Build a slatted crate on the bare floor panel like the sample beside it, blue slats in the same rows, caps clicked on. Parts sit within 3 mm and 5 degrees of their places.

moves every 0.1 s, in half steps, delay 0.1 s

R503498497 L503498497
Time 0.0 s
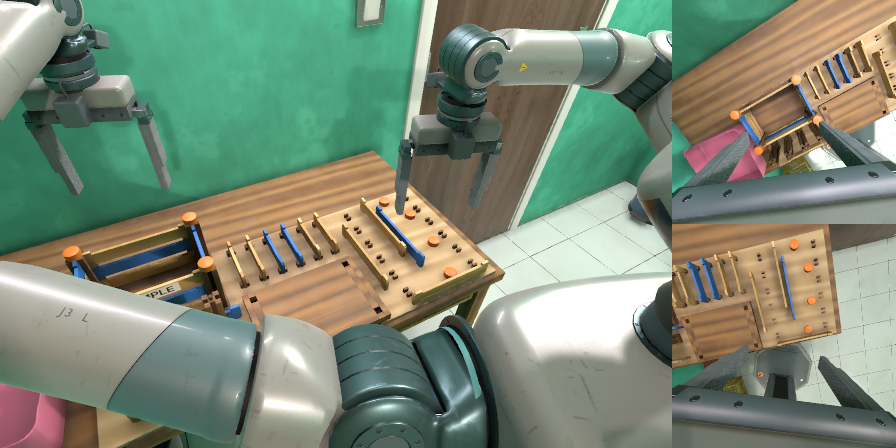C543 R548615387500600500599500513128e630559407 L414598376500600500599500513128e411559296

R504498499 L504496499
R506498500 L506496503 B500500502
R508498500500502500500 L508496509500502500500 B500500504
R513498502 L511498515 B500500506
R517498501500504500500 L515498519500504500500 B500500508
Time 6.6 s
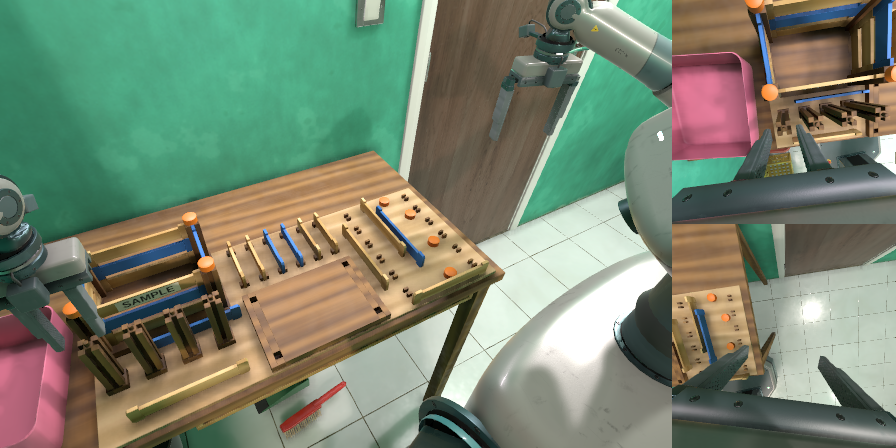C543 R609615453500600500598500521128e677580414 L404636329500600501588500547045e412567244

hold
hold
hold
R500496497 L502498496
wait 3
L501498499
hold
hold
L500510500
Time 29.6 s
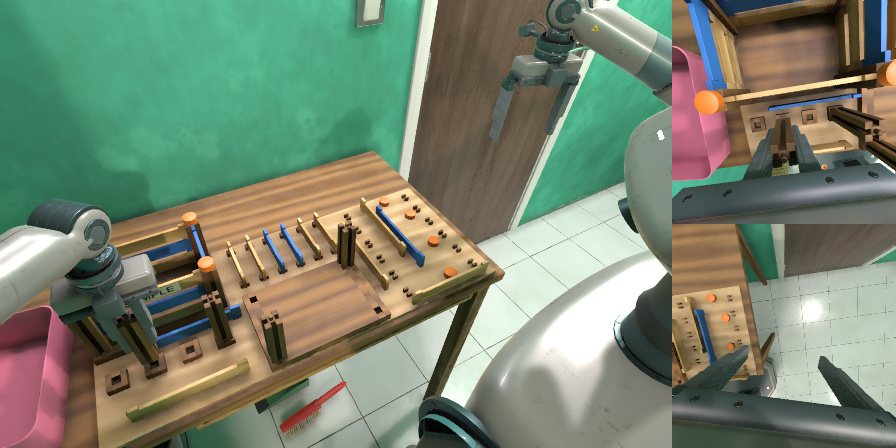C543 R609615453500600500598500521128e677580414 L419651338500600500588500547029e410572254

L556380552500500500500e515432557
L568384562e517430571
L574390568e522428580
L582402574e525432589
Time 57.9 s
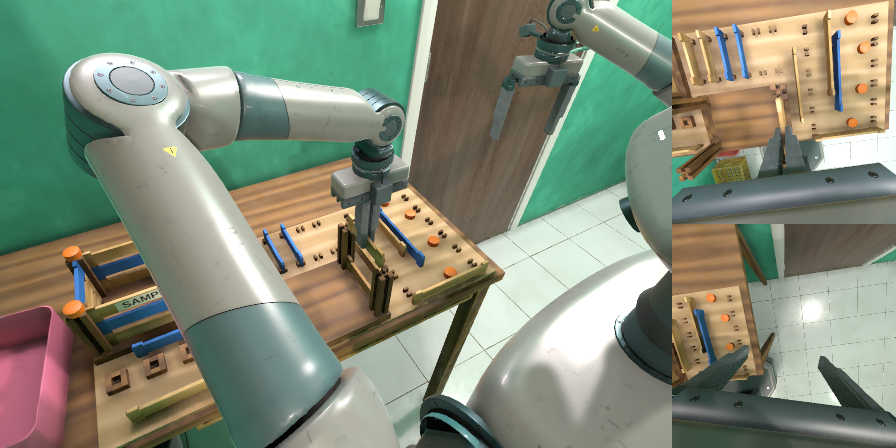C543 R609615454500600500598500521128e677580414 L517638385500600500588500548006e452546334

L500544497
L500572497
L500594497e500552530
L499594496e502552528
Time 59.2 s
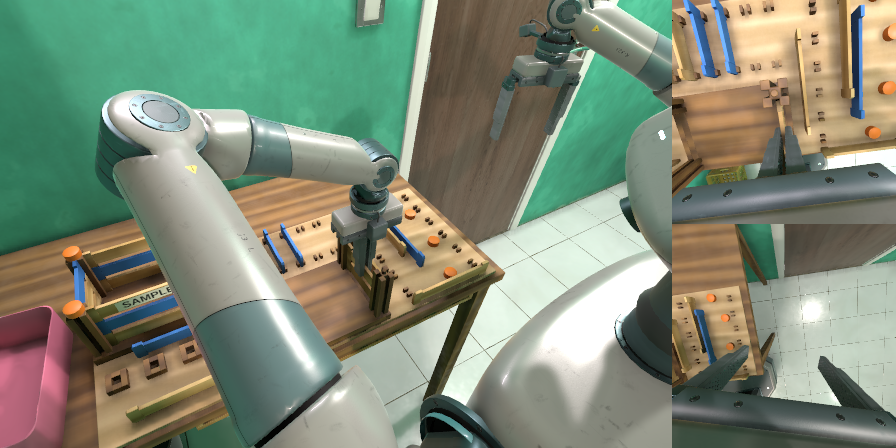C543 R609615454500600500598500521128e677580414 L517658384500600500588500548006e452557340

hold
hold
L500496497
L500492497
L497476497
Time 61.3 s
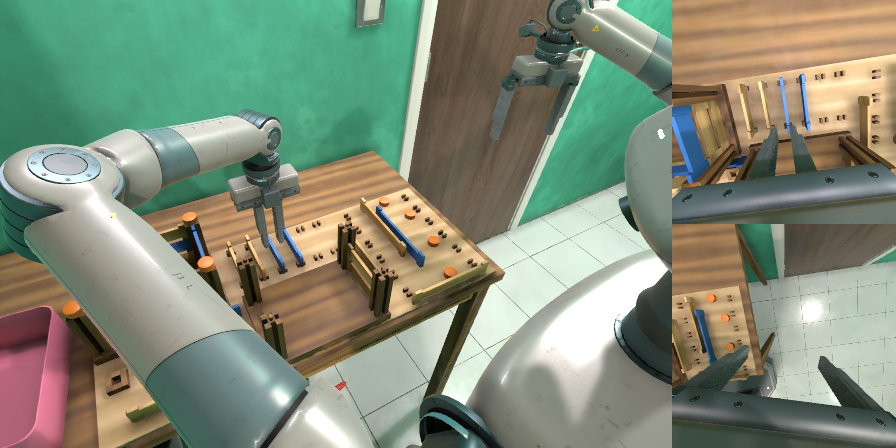C543 R609615454500600500598500521128e677580414 L465655401501600500588500547022e433565324

L450528511
L473514506
hold
hold
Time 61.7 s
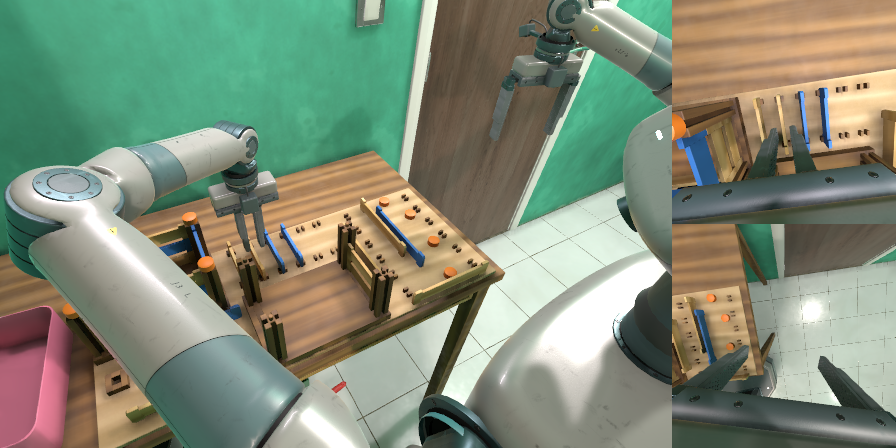C543 R609615454500600500598500521128e677580414 L455660404500600500588500547022e431571324

hold
hold
L500508497
L500520497
L500542497
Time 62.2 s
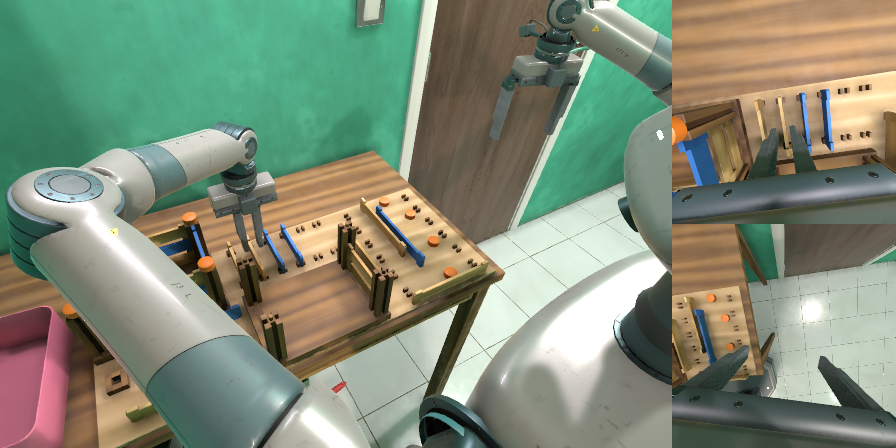C543 R609615454500600500598500521128e677580414 L455661404500600500588500547022e431571324

L499558499
L499558499
L499546499500500500500
L500528497
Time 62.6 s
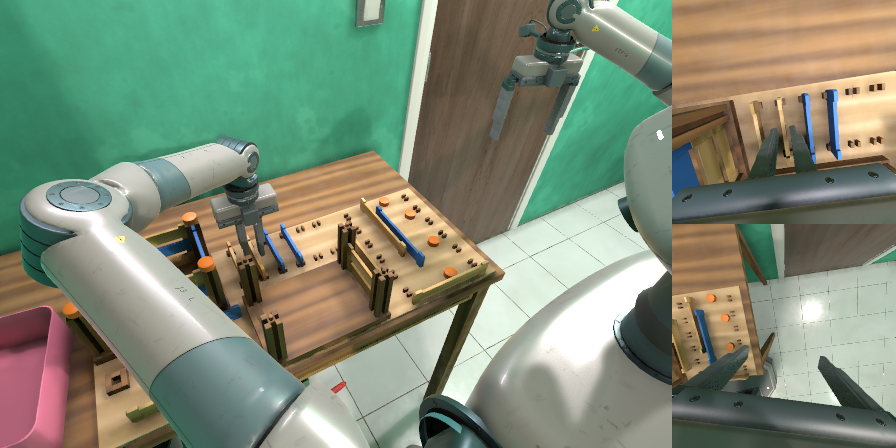C543 R609615454500600500598500521128e677580414 L455669404500600500588500547022e431576326

L500516497
L500506497
hold
hold
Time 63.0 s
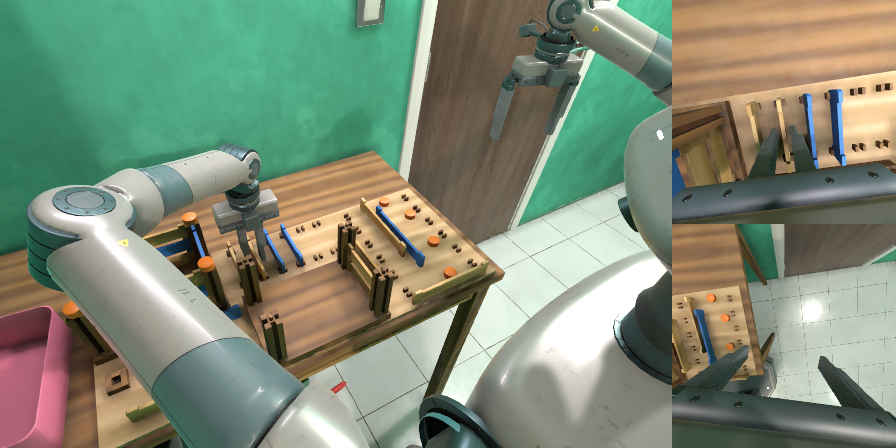C543 R609615454500600500598500521128e677580414 L455672404500600500588500547022e431578326

L500498497500500500478
hold
hold
hold
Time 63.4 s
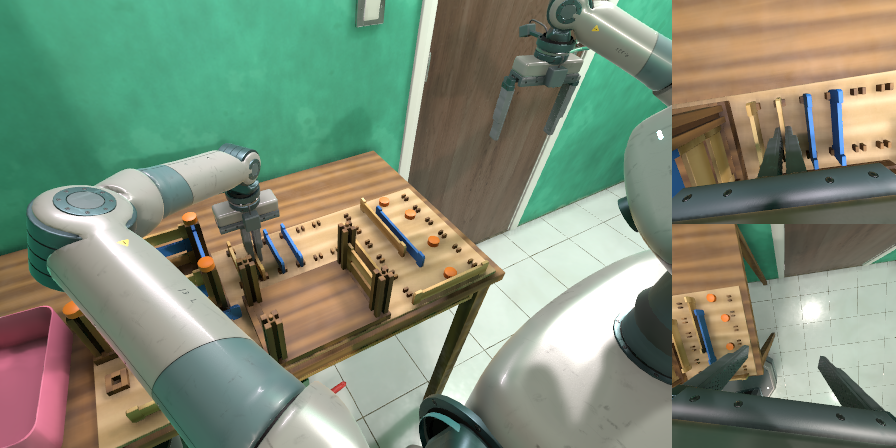C543 R609615454500600500598500521128e677580414 L455673404500600500588500547006e431578326

L500496497e504496504
L500492497
L500476497
L500454497
L500424497
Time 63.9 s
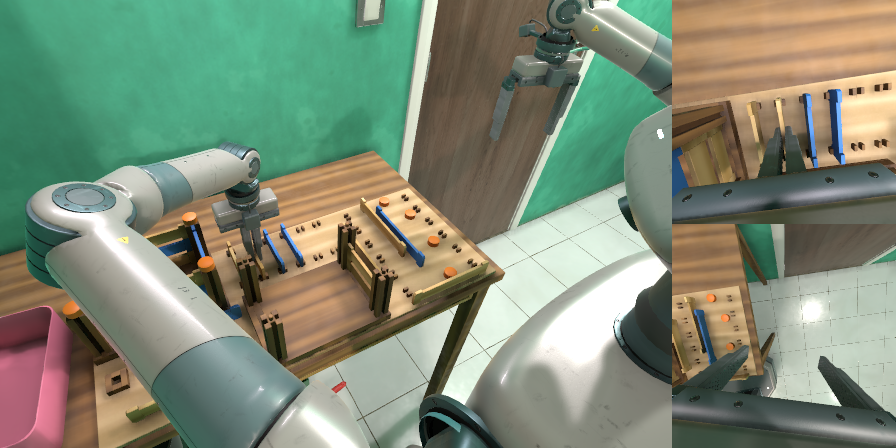C543 R609615454500600500598500521128e677580414 L455671404500600500588500547006e431577326

L500394494e505446490
L502372490e505432482
L505360479e504424475
L511366462e499426463
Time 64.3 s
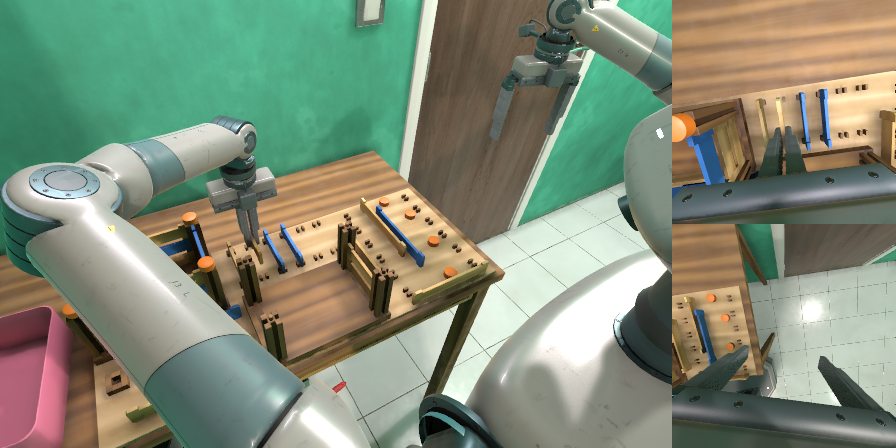C543 R609615454500600500598500521128e677580414 L455655404500600500588500547006e431569324

L516376441e491430449
L523398416e481438433
L530422394e475446420
L536448374e469458411
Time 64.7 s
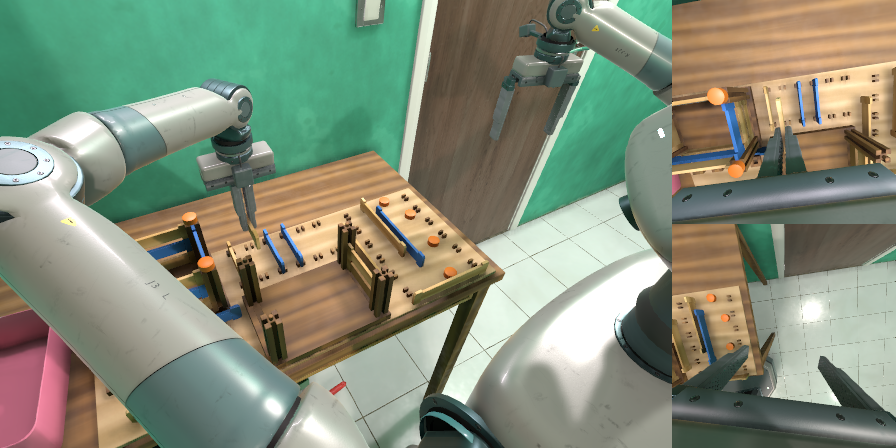C543 R609615454500600500598500521128e677580414 L457637395499600501588500547006e430557316

L539468363e467470405
L541482359e467480405
L541494361e470488408
L536504377e475494423
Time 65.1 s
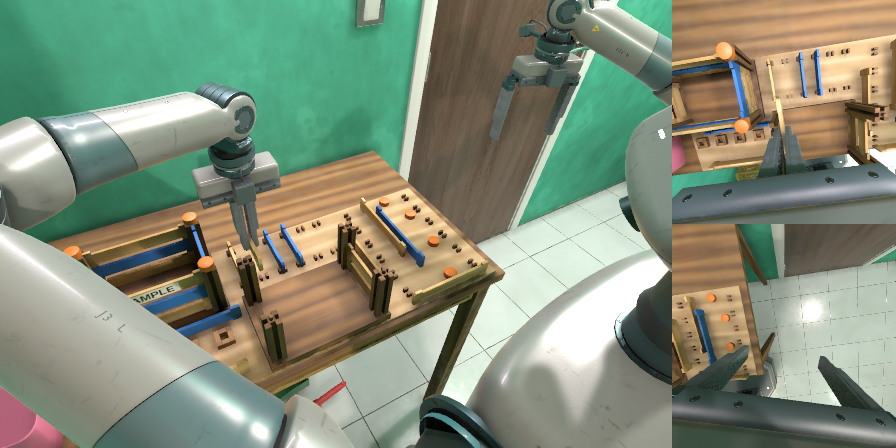C543 R609615453500600500598500521128e677580414 L463631374499600501588500547006e424551301

L529512399
L521516429
L512516457
L507512478
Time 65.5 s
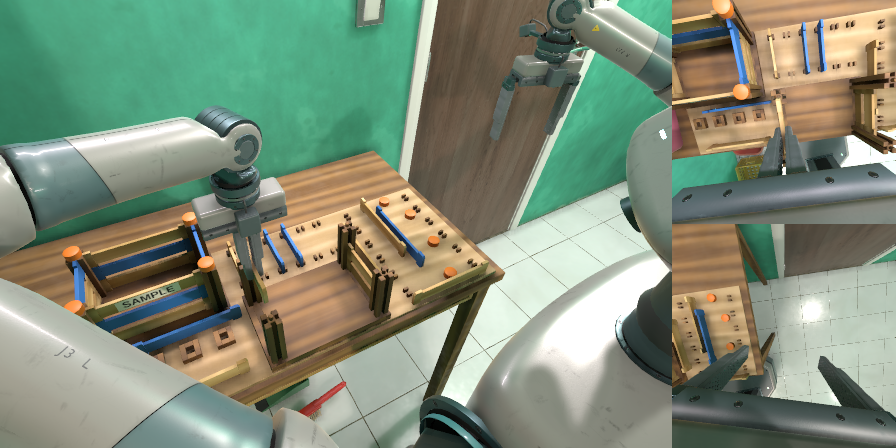C543 R609615453500600500598500521128e677580414 L467633360500600500588500547006e421550290

hold
hold
hold
hold
L499502499
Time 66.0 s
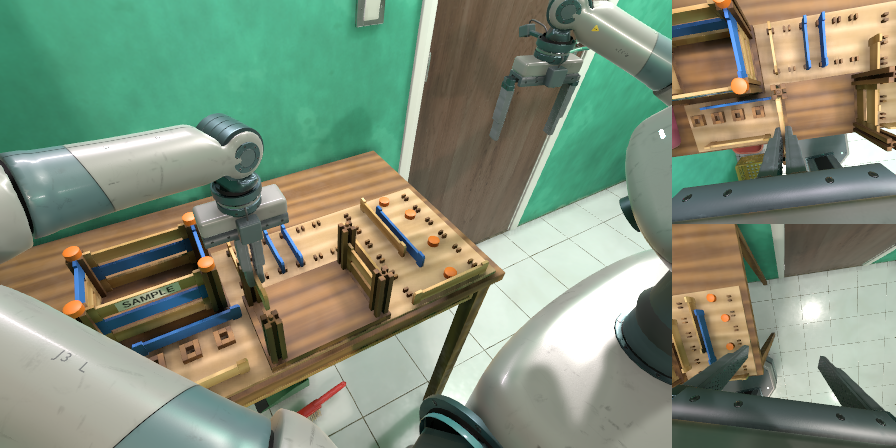C543 R609615454500600500598500521128e677580414 L467634358500600500588500547006e420551289

L499506499
L497514500
L499520499
L500524497
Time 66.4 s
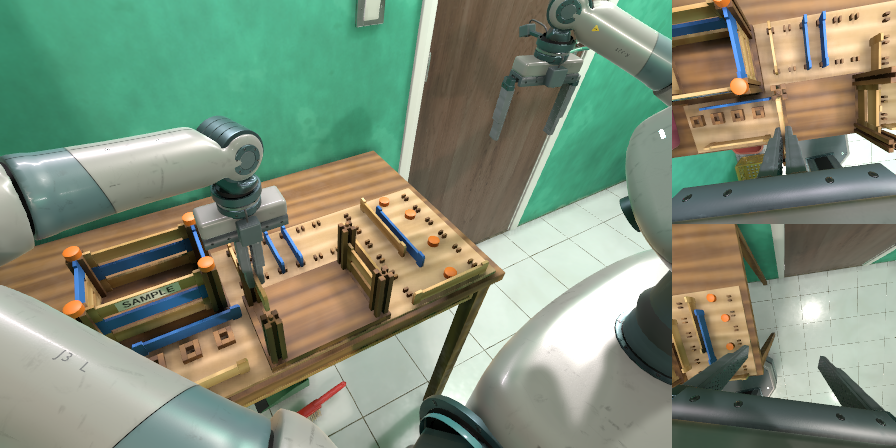C543 R609615454500600500598500521128e677580414 L467636358500600500588500547006e420552289

L500526497
L500532497
L500544497
L500570497e494534520
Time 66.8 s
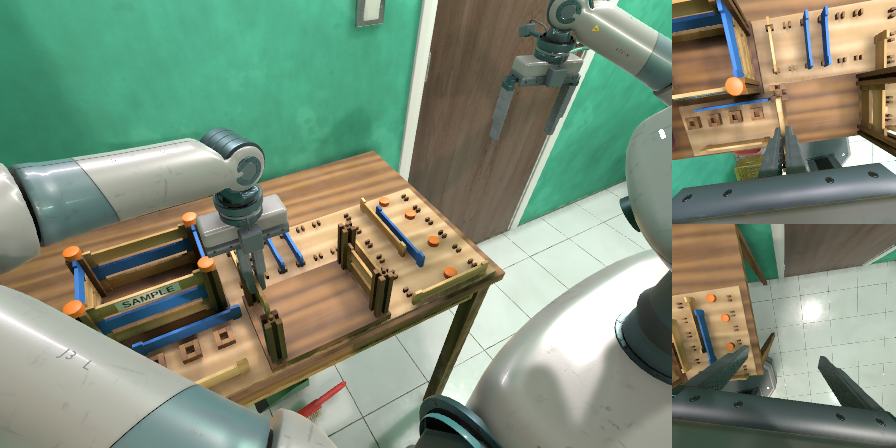C543 R609615454500600500598500521128e677580414 L467640358500600500588500547006e419554290

L500598497e491548525
L500620497e489558529
L500624497
L500606497
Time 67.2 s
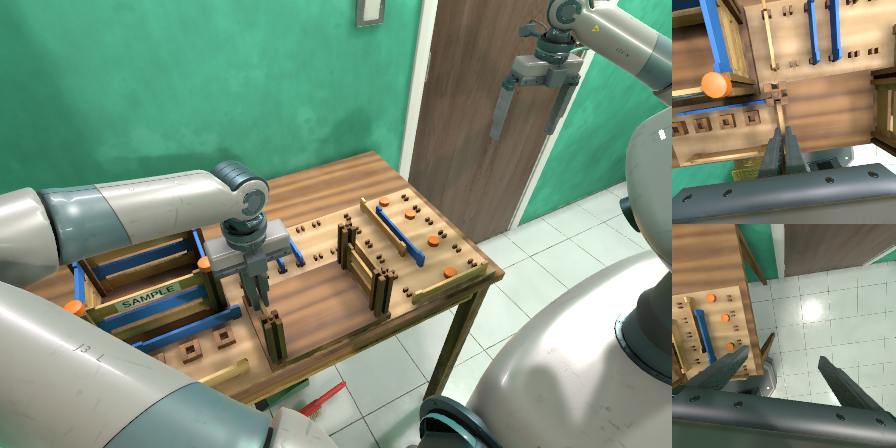C543 R609615454500600500598500521128e677580414 L467655358500600499588500547006e418560294

L500578497
L500546497
hold
hold
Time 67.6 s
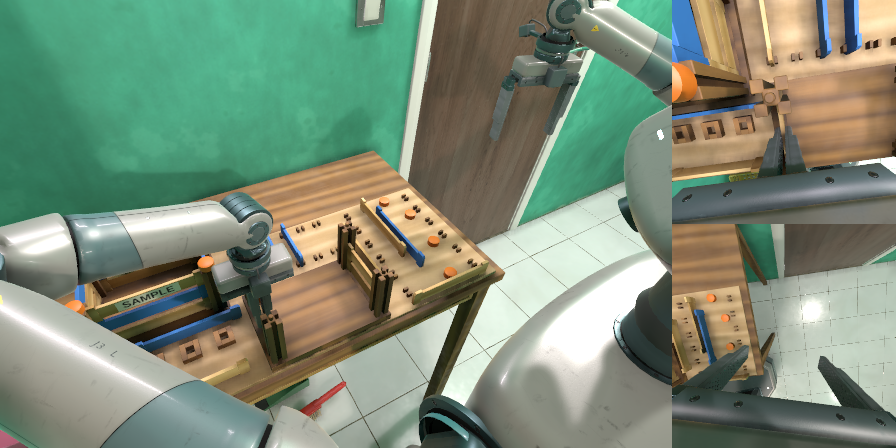C543 R609615454500600500598500521128e677580414 L467667358500600500588500547006e417568297

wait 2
L500500497500500500516
L500498497
L500494497
L500484497
L499456499
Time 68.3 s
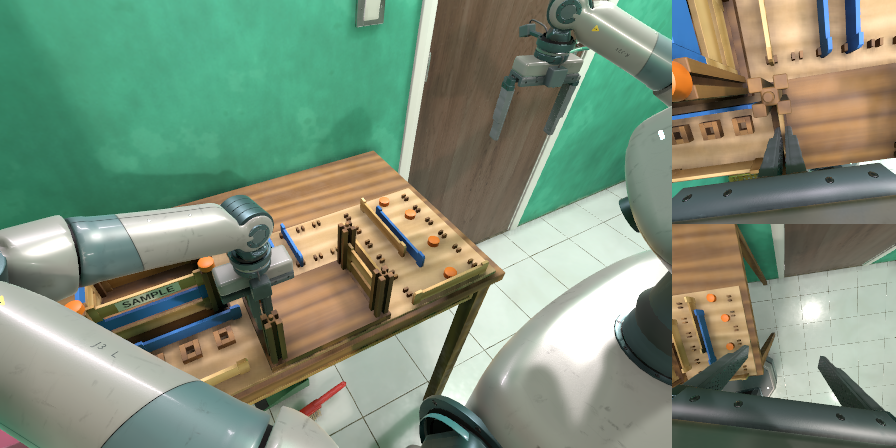C543 R609615454500600500598500521128e677580414 L467668358500600500588500547006e417569297

L499426501
L494392508e509444481
L489370518e515432481
L477366537e519432491
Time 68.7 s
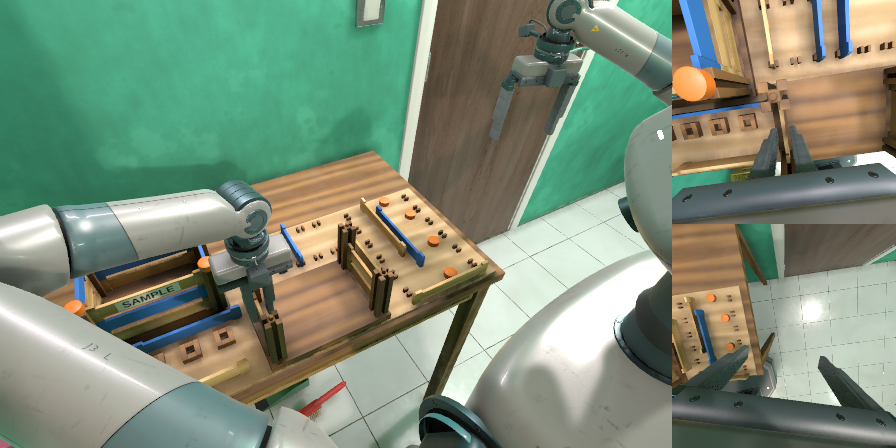C543 R609615454500600500598500521128e677580414 L467659359500600500588500547022e417564295

L465376557e521444505
L450406582e522466529
L438442601e522490550
L432488609e520516569
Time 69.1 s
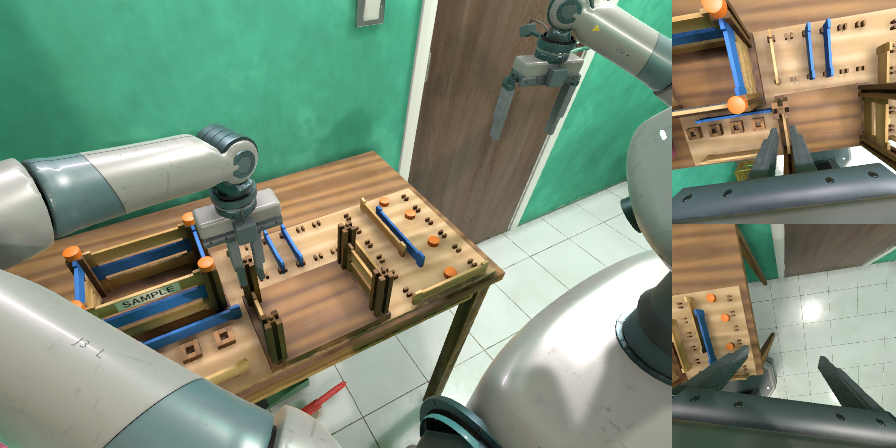C543 R609615453500600500598500521128e677580414 L463640367500600500588500547022e420555295

L431528611e520536580
L438570598e514554577
L449600580e510568570
L465614554e505570555
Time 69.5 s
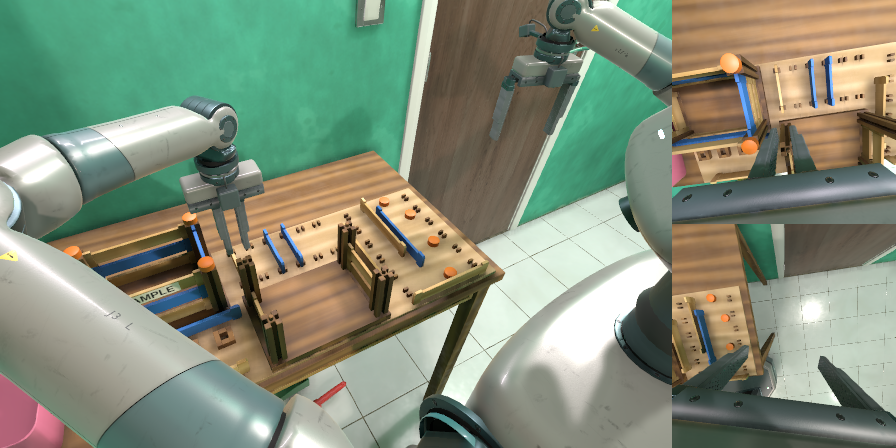C543 R609615454500600500598500521128e677580414 L453641384501600499588500547022e424558305

L478610532e501566540
L488584514e499552525
L494554505e499532514
L497526500
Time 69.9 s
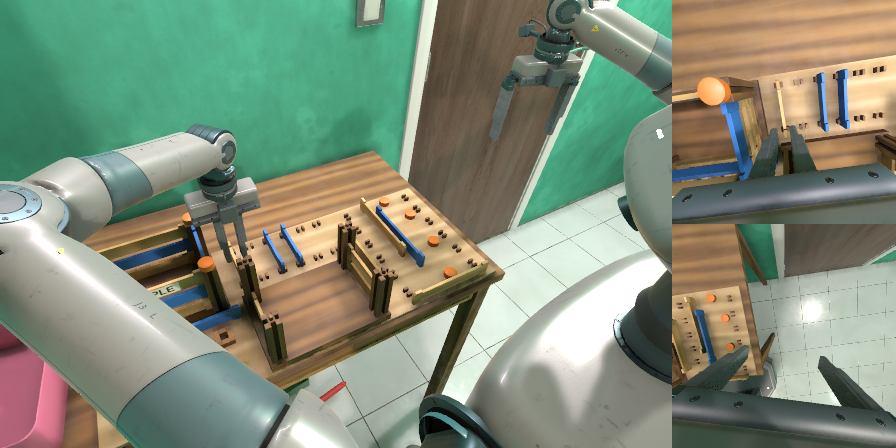C543 R609615454500600500598500521128e677580414 L448657391500600499588500547022e424568313

L499512499
hold
hold
hold
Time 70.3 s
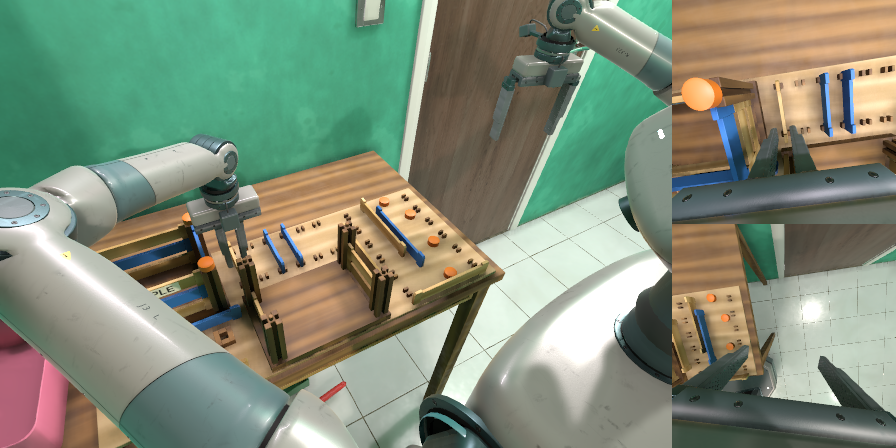C543 R609615454500600500598500521128e677580414 L448661392500600500588500547022e424569313

hold
L500508497
L500520497
L500540500
L500556500
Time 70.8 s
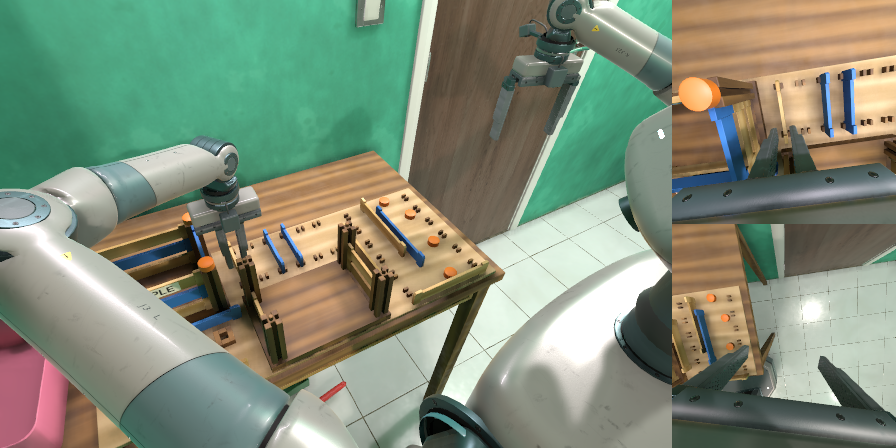C543 R609615454500600500598500521128e677580414 L448662392500600500588500547022e424570313

L500558500
L500546497
L500530497
hold
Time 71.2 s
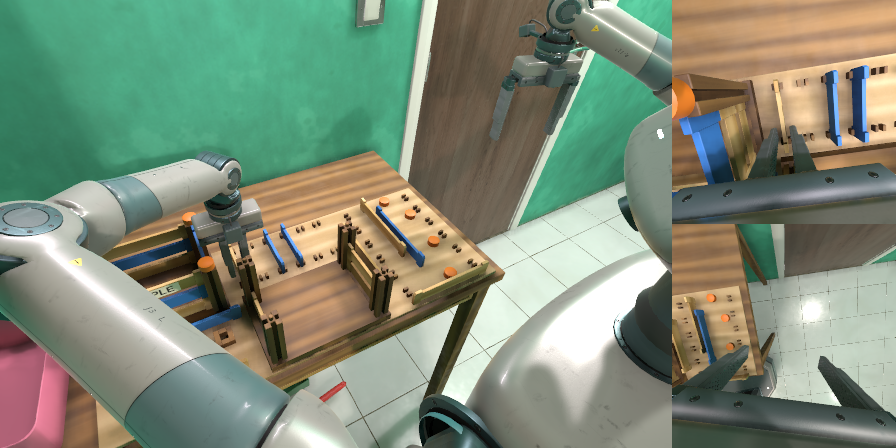C543 R609615454500600500598500521128e677580414 L448670392500600500588500547022e424575315

hold
hold
hold
L500500497501500499478
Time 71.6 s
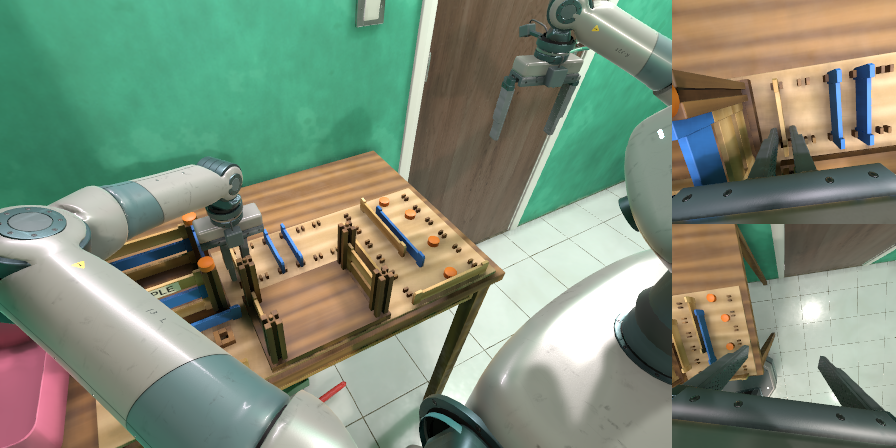C543 R609615454500600500598500521128e677580414 L448672392500600500588500547022e424576315

hold
hold
hold
L500496497
L500492497
